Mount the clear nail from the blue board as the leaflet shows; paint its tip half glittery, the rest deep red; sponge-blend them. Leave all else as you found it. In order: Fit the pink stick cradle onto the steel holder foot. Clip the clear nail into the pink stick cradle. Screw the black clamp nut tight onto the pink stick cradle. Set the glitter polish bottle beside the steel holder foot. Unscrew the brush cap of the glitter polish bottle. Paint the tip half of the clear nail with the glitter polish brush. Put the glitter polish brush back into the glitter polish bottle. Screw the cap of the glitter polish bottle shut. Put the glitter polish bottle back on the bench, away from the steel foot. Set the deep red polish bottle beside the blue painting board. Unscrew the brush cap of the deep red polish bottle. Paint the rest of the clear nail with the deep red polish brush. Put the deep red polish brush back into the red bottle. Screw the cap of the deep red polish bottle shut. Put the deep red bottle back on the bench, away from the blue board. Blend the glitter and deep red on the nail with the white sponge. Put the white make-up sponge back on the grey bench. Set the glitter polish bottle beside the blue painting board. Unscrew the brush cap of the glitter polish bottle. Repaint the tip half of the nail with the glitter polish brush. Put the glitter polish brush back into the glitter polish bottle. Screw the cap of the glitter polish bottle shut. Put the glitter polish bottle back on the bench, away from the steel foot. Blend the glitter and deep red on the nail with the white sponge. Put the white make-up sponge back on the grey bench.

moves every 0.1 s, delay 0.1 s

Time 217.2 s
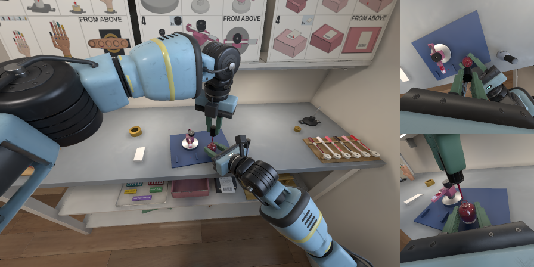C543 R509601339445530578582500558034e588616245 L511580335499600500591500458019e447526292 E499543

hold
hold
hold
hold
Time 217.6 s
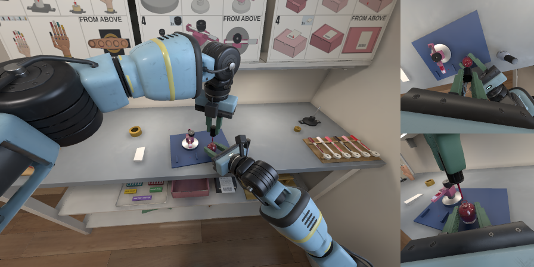C543 R509601339445530578582500558034e588616245 L511580335499600500591500458019e447526292 E499543

hold
L501505501
L501510501
L500516501
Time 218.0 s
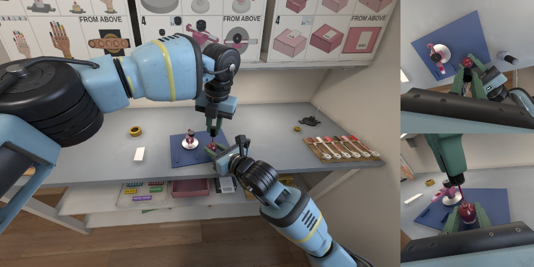C543 R509601339445530578582500558034e588616245 L511581335499600500591500458019e448527292 E499543

L499518501499500499500
L497517502495500495500
L496514504491500490500
L496511504490500489500
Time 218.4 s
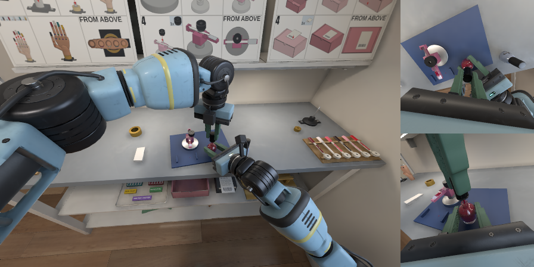C543 R509601339445530578582500558034e588616245 L510588335504600495591494458019e446531293 E499543

L498508502491500491500
L500506500495500495500
L501504499
L502503498
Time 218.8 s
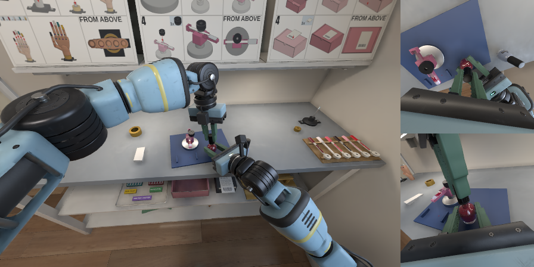C543 R509601339445530578582500558034e588616245 L510591336516597484589479460019e443537294 E499543

L504503497501500502500
L504503497505500506500
L503502498509500509500
L502502499510500510500
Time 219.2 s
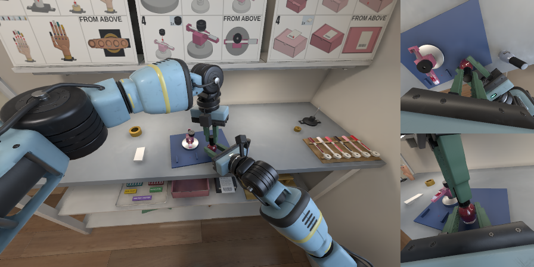C543 R509601339445530578582500558034e589616245 L511592335510599490590487459019e444536294 E499543

L501503500508500509500
L501502501505500505500
L500502501
hold
